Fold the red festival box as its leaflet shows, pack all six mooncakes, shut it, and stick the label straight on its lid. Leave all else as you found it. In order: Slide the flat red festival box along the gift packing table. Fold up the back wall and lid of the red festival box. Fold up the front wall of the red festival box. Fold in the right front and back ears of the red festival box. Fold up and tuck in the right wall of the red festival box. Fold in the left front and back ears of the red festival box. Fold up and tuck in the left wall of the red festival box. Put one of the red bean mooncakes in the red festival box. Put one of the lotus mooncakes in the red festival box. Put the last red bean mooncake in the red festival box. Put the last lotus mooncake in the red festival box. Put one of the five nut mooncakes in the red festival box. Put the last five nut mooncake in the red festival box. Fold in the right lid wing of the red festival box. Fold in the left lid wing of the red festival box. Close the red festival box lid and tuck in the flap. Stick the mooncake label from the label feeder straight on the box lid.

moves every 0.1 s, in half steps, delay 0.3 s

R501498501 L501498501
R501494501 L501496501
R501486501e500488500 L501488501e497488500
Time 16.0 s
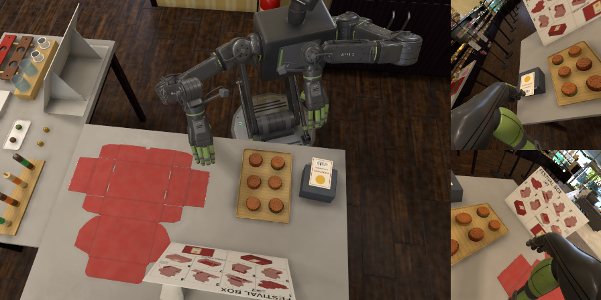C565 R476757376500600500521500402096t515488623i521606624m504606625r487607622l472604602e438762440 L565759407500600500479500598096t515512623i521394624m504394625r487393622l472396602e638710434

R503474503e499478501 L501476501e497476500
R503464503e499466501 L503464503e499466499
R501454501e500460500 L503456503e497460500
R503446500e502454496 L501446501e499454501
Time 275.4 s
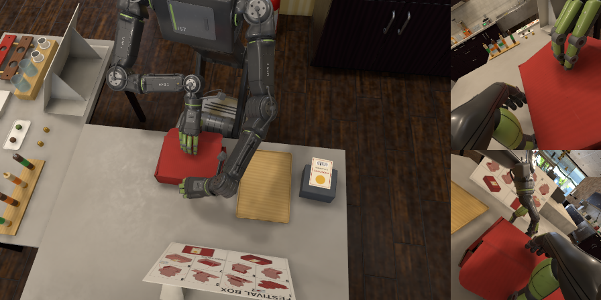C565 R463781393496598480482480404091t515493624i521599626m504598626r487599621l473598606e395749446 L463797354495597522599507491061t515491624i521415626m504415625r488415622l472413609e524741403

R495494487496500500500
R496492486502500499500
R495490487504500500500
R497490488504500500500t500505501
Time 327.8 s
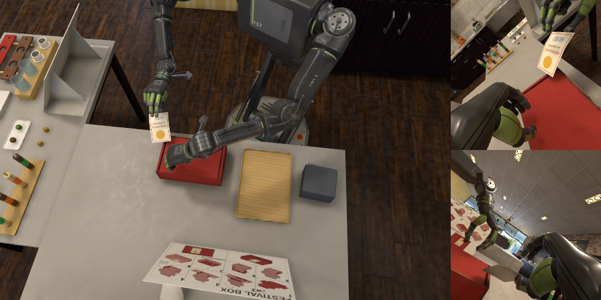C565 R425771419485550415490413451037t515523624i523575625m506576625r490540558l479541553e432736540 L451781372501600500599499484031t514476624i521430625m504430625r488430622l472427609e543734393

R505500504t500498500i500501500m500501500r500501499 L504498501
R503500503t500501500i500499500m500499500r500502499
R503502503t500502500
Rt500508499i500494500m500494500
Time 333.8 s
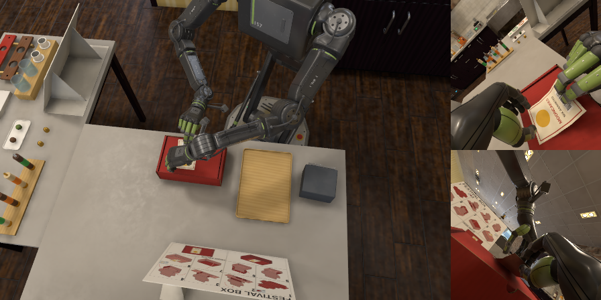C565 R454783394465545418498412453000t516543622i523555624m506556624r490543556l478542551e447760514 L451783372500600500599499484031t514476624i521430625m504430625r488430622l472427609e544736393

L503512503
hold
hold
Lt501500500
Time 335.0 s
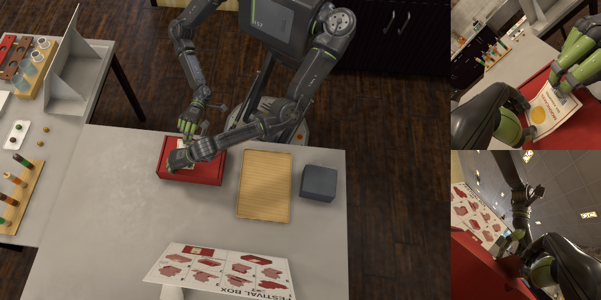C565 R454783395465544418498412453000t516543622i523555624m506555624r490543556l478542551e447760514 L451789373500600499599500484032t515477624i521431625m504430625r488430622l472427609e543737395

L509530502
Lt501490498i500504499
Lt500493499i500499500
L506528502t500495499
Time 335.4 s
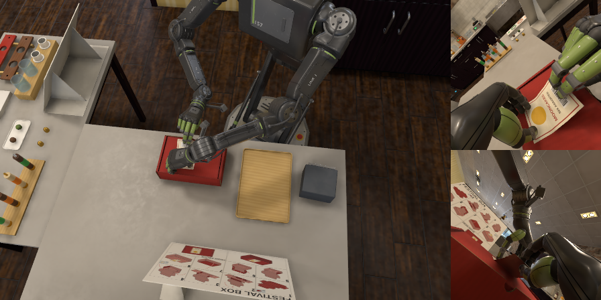C565 R454783395465544417498412453000t516543622i523556624m506556624r490543556l478542551e447760514 L451789373500600499599499484032t515478624i521431625m504432625r488430622l472427609e542737395

Rt501504498i500498499 Lt500495500m499500500
R501496498t500501500i500499500m500499500 Lt500494500
R501494498t500499500i500501500m500501500 Lt500491499i500501500
R500494497t500498500i500502500m500503500 L506530502t501491499
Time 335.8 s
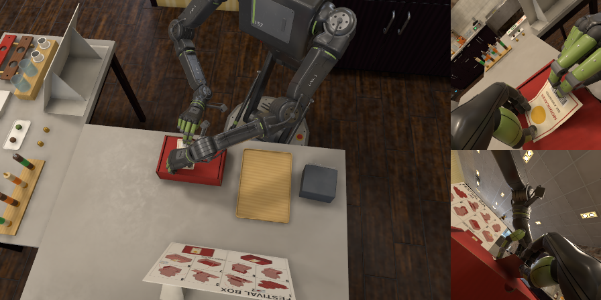C565 R454783395465544418498412453000t516544622i523556624m506556624r490543556l478542551e447760514 L451789373501600499599499484029t515477624i521434625m504432625r488430622l472427609e543737395

R500494497t501500500i500501500m500501500
R500494497t500498500i500503500m500502500 Lt501492499
R500494497t500493500i500506500m500506500r500499501l500500501 Lt501493499i500499500
R498494496t500488501i500507501m500507501r500498504l501498503 Lt501494499
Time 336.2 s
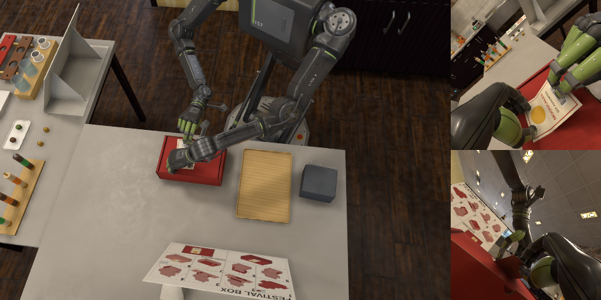C565 R454782394465544417498412453000t515542623i523556624m506557624r490543556l478542551e447760514 L451789373501600499599499484029t515477624i521434625m504432624r488430622l472427609e542737395

R498494496t500487501m500506501r500499503l501497504
Rt500489502i500503501r500498506l500499504
Rt500492501r500500504l500500503 Lt501490499i500501500m501501500
R499500502r500500504l500500503 Lt501489499
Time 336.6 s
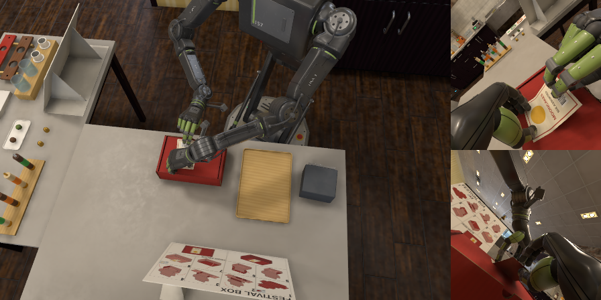C565 R454781394465544417498412453013t515535623i523562625m506562624r490542557l478541552e447760514 L451789373501600499599499484029t515477624i521434624m504432624r488430622l472427609e542737395

R499498507m500501500r500500502
R499498510t499500500r500500502l500500502
R499500510t499501500 Lt501492499
R501498511t498503500r500500502 Lt500494499i500499500m500499500
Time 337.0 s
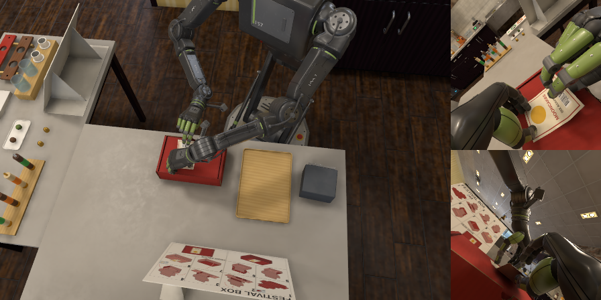C565 R454780394465544417498412453027t516523624i523565626m506565625r490541563l478540557e447760514 L451789373501600499599499484028t515476623i521435624m504432624r488430622l472427609e542737395

R502498513t498504500r500499501l501499501 Lt500496500i500498501
R501498514t498504499r500499501 L505528504t500497500i500497501m500498501
R501496514t498504499 Lt500495500i500498501m500499501
R501496517t497504499
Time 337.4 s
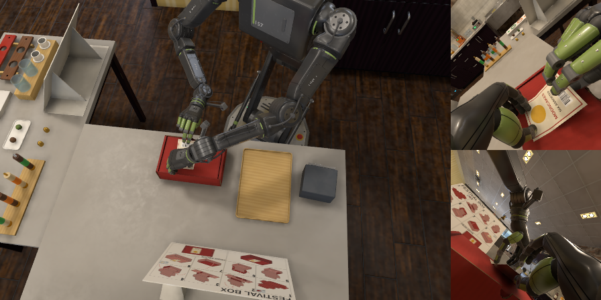C565 R454780395465544417498412453028t516523625i523565626m506566625r490541565l478540559e446760515 L451789372501600499599499484027t516476623i521435624m505433624r488430622l472427609e542737395

R501496517t497504499
Lt499497500
Rt497503498 Lt499499500i500497500
Rt499501499 Lt499500501m499498501
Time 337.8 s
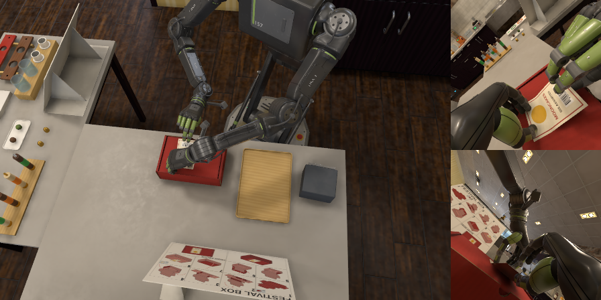C565 R454780397465544417498411454025t517526625i523565626m506566625r490540566l479539560e446759517 L451789373501600500599499484026t516475623i521435625m505432624r488430622l472427609e542737395

Rt501499500 Lt499501501i500497501
hold
L507530501
R500502497 Li500498500
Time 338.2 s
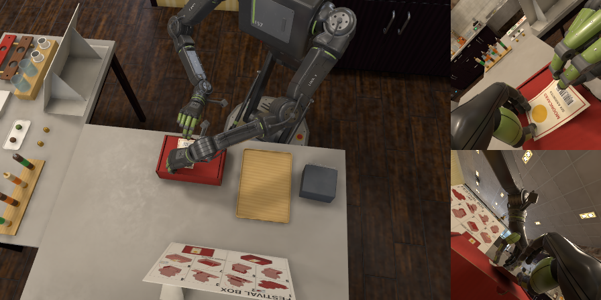C565 R454780399465544417498411454021t514529624i523565626m506566625r490540566l479539560e446759518 L451789373500600499599500484026t516474623i521434624m504432625r488430622l472427609e543737395

R498502496
R498502496
Lt499502501
hold
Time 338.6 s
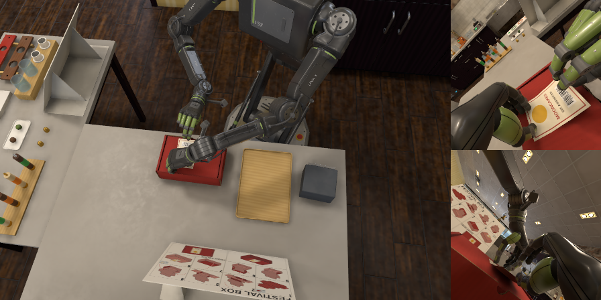C565 R454780398465544418498412453022t515528624i523565626m506566625r490540566l479539560e446759518 L451789373500600500599500484026t516474624i521433625m504432625r488430622l472427609e543737395

hold
R502500504
R502498513t500499501e494492508
R503498521
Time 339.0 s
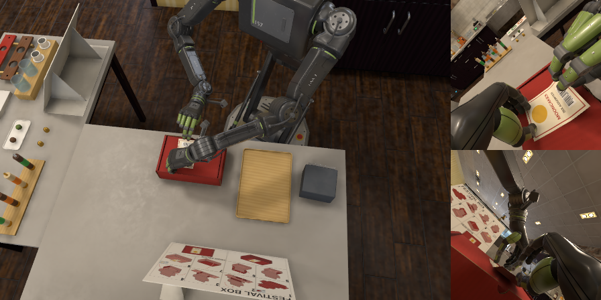C565 R454780398465544418498412453022t515528624i523565626m506566625r490540566l479539560e446759518 L451789373500600499599500484027t516474624i521432625m504432625r488430622l472427609e542737395

R502496525
R507496532t500501500
R508494541
R508492543
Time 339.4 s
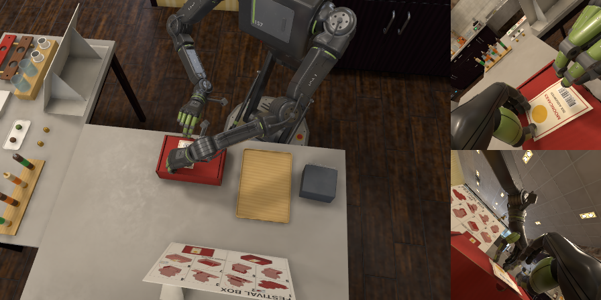C565 R454780401465544418498412453023t515527625i523565626m506566625r490540566l479539560e445758520 L451789373500600499599500484027t516474624i521432625m504432625r488430622l472427609e542737395

R506494542
R504496527
hold
hold
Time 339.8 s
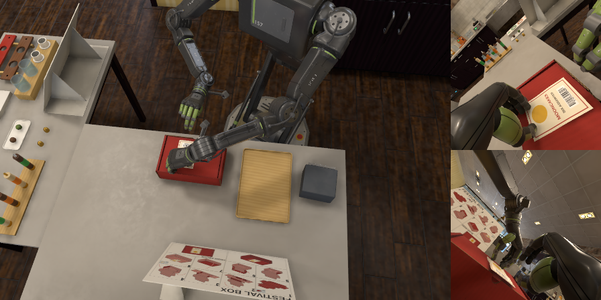C565 R456779409465544418498412453023t515528625i523565626m506566625r490540566l479539560e444756527 L451789373500600499599500484027t516474624i521432625m504432625r488430622l472427609e542737395

hold
R475498502t500499500i500501500 L511514499503500497500
R449496507t500497500i500504500m500503501 L512498502502500494500
R443490509m500503501 L512486513
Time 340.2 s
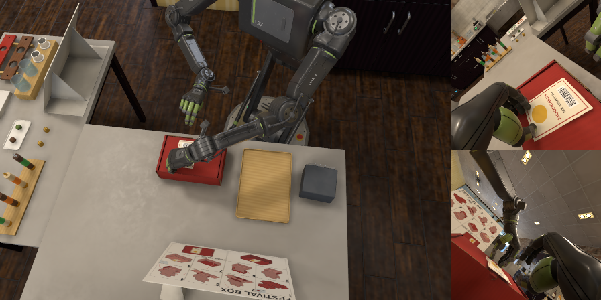C565 R456778413465544417498412453023t515528625i523565626m506566625r490540566l479539560e443755530 L451789373500600499599500484027t516474624i521432625m504432625r488430622l472427609e542737395

R450484513t500496500i500505500m500505500 L514478527500500497500t500502500i500499500
R457480516t500496500 L515484541t500501500
R468482512 L512494539
R485490505m500501500 L506500521
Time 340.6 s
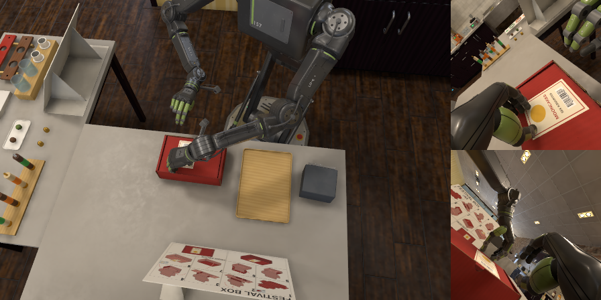C565 R446777414465545418498412453028t515525625i523569626m506569626r490540566l479539560e440751532 L452787375503600500599497484030t515475624i521431625m504430625r488430622l472427609e544737395

R497496500
hold
hold
hold
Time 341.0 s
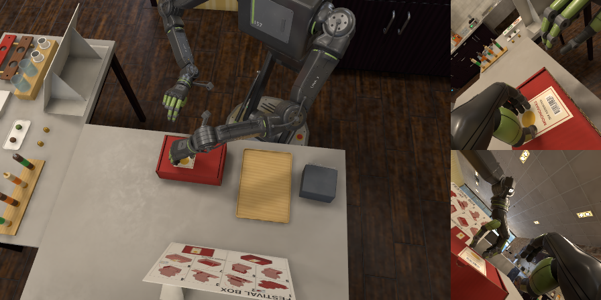C565 R440775416465545417498412453034t515522625i523571626m506571625r490540566l479539560e438747535 L453786380504600500599496484031t515476624i521430625m504430625r488430622l472427609e547740394

R482486509t500497500i500503500m500503500 L502502513499500504500
R460478516t500495500i500505500m500505500 L502510520499500507500
R452474517t500495500i500506500m500505500 L503518515
R456480515t500496500m500504500 L503518505
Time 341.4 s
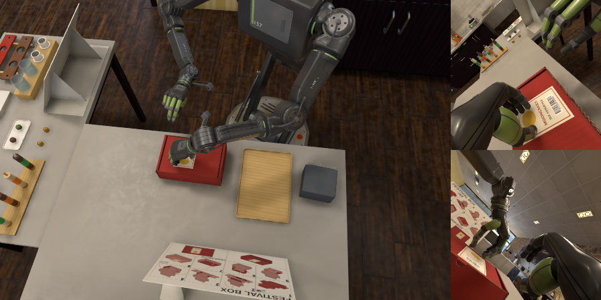C565 R440775416465545417498412453035t515522625i523571626m506572625r490540566l479539560e438747535 L453786380503600500599497484031t515476624i521430625m504430625r488430622l472427609e547740394

R457480513t500495500i500504500m500504500 L502512501
R460482510
R475488505m500502500
Lm501499500
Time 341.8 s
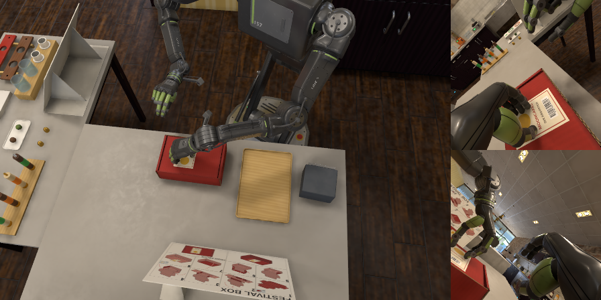C565 R430770420465544417498412453046t514516625i523578626m506578625r490540566l479539560e435740539 L453789383500600500599500484031t515477624i521430625m504431625r488430622l472427609e549743395

Lm501498500
R503498500 Lt500498500
hold
hold
Lt500498500
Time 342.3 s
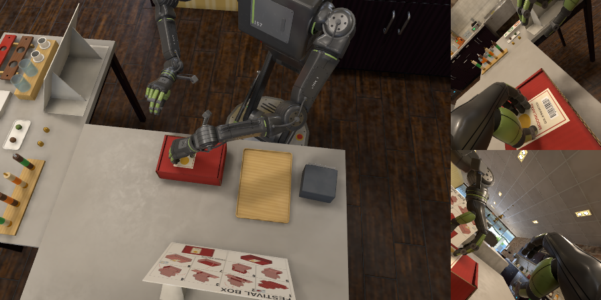C565 R425768421465544417498412453052t514513625i523580626m506580625r490540566l479539560e433737540 L453789383501600500599499484032t515477624i521430625m505430625r488430622l472427609e548743396

Lm499499501
R503496503 Lt500497500
hold
R504498501
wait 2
L506496502t500496500
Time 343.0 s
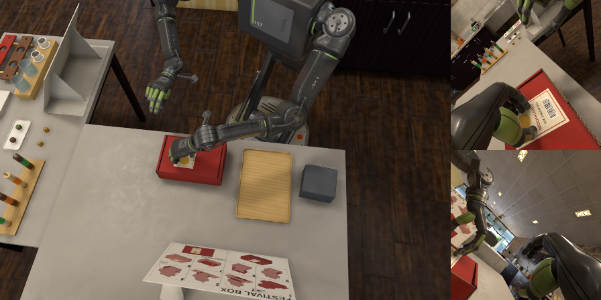C565 R425768421465544418498412453052t514513625i523580626m506580625r490540566l479539560e433737541 L453789383501600500599499484032t515477625i521430625m504430625r488430622l472427609e548743396

L506482508
L509476523t500499499
L512478539t500502500m500501500
L511492546
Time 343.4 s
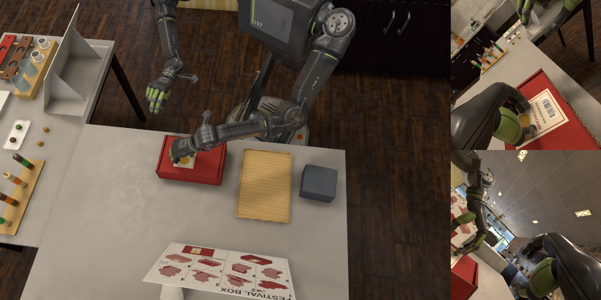C565 R425768421465545418498412453052t514513625i523580626m506580625r490540566l479539560e433737541 L453788383501600500599499484030t515475625i521430625m504429626r488430622l472427609e548743395

L509504542
L508514531
L504518517
L503520505
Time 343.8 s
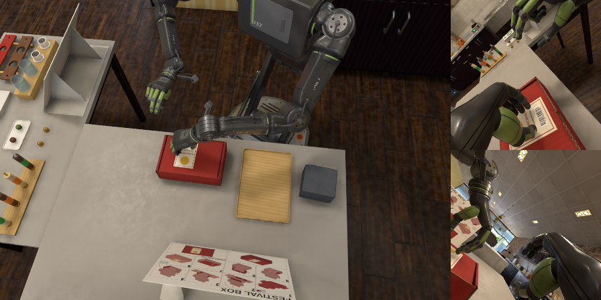C565 R425768421465544417498412453052t514513625i523580626m506580625r490540566l479539560e433737541 L454785391500600500599500485031t515476624i521430625m504430626r488430622l472427609e551745395

L503520503
L504514501
Lm500499500
hold
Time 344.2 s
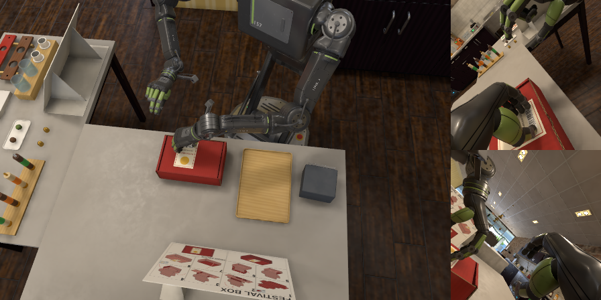C565 R425768421465545418498412453052t514513625i523580626m506580625r490540566l479539560e433737541 L455789394500600500599500484031t515476625i521430625m504431625r488430622l472427609e552748397

Lm501499500
Lt501500500
hold
hold
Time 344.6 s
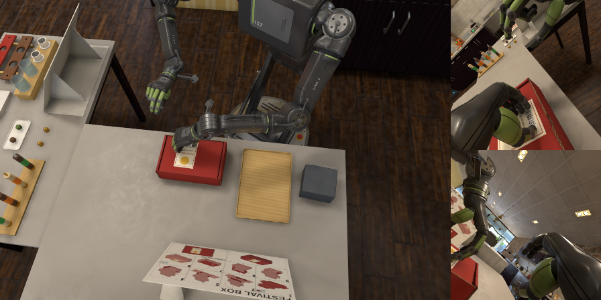C565 R425768421465544417498412453052t514513625i523580626m506580625r490540566l479539560e433737541 L455789394500600500599500484031t515476624i521430625m504431625r488430622l472427609e552748397

L504484501
L511456499t501502500i500498500m500497500r500498500l500499500
L537438487502498507500t500502500
L570440476507494511500t500504500i500496500m499497500r500496500l500497500
L591450470510494513500
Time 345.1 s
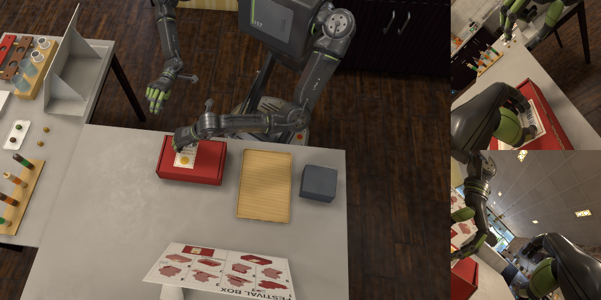C565 R425768421465545418498412453052t514513625i523580626m506580625r490540566l479539560e433737541 L455787394501600500599499484031t515476624i521430625m505430625r488430622l472427609e552748397

L598456465510494513500t500504500i500496500m500497500r500496500l500496500
L599460464510492513500
L598460465510492513500t500504500i500497500m500496500r500497500l500496500
L598460465510492513500
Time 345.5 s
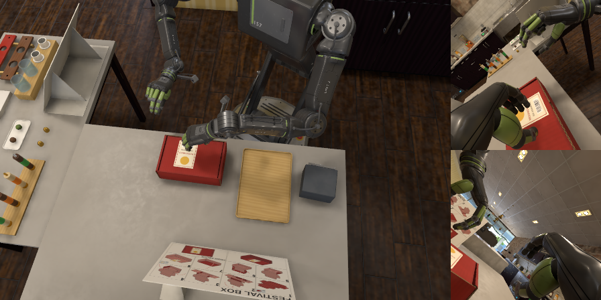C565 R425768421465544417498412453052t514513625i523580626m506580625r490540566l479539560e433737541 L469775389493600504599508489039t515480624i521426625m504427625r488426622l472424609e565749391

L598460465510492513500t500504500i500496500m500496500r500496500l500496500
L598462465510494513500
L598462465510494513500t500504500i500496500m500496500r500496500l501496500
L596460464508492515500
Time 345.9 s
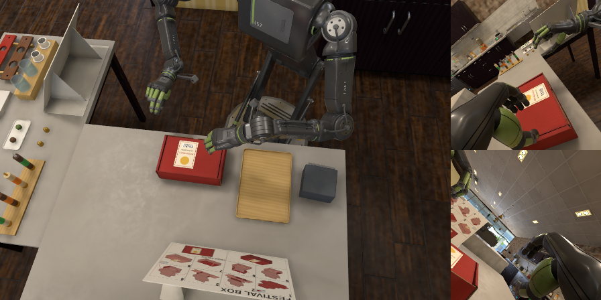C565 R425768421465545417498412453052t514513625i523580626m506580625r490540566l479539560e433737541 L489767381482598509598519496046t515484624i521423625m504422625r488422622l472420609e588750389

L596462464508492515500t500504500i500496500m500496500r500496500l500497500
L596462464510492513500l500498500
L594462467510494513500t500504500i500496500m500496500r500496500l500496500
L595462465510494513500
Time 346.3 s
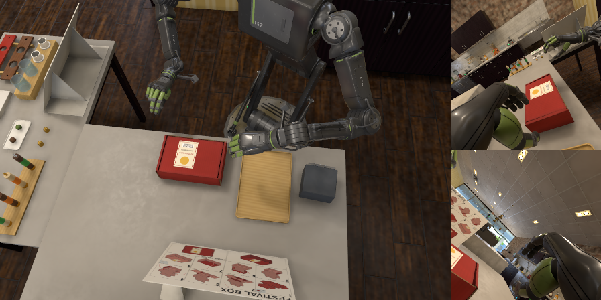C565 R425768421465544417498412453052t514513625i523580626m506580625r490540566l479539560e433737541 L510758373470594514595530503055t515488624i521418625m504418625r488418622l473416609e609747390

L595462465510492513500t500504500i500496500m500496500r500496500l500497500
L595462465510492513500
L590464469510494513500l500499500
L555478481506496508500
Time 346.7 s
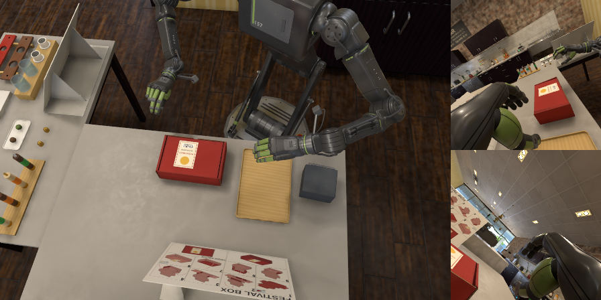C565 R425768421465544417498412453052t514513625i523580626m506580625r490540566l479539560e433737541 L530750366459590518591539511063t515492624i521414625m504414625r488414622l472411609e628741396

L521492494
R499498502
L499500502
hold
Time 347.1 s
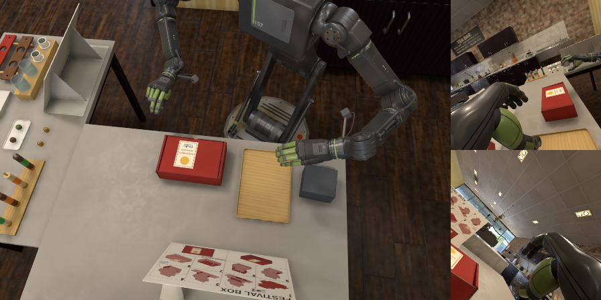C565 R426768421465544418498412453052t514513625i523580626m506580625r490540566l479539560e433737541 L545744360452585520587546517068t515494624i521412625m504412625r488411622l472410609e638737403

hold
L500500503
hold
hold
hold
